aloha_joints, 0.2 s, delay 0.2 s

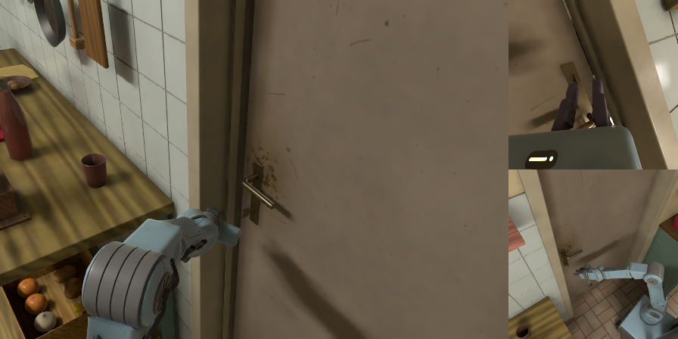R joints -14 15 11 111 25 -4 -12, 599 240 933, 76 36 -54, -30 93 20, 22. Torso joints 302. Base. Camera -29 -312 1660, 68 48 -56, 61 -79 7
[-0.246, 0.267, 0.199, 1.936, 0.438, -0.078, -0.204, 0.31, 0.302, 0.000, 0.000, 0.000]

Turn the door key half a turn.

[-0.385, 0.368, 0.109, 2.008, 0.665, -0.637, -0.110, 0.31, 0.303, 0.000, 0.000, 0.000]
